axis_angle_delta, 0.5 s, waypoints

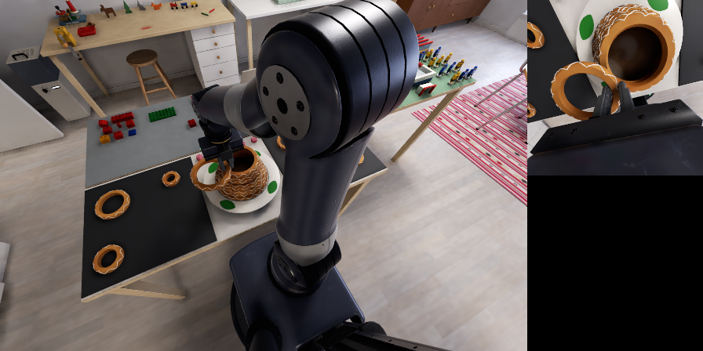R 391 82 180, -1 1 -100, 0 -100 -1, 16. Base. Camera 5 126 694, 50 -22 -84, -40 -92 0

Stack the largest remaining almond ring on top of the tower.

position: 2.9 -8.9 0.2; rotation: -0.26 -0.80 0.55 0.5; gripper: 1.4
base: 0.0 0.0 0.0
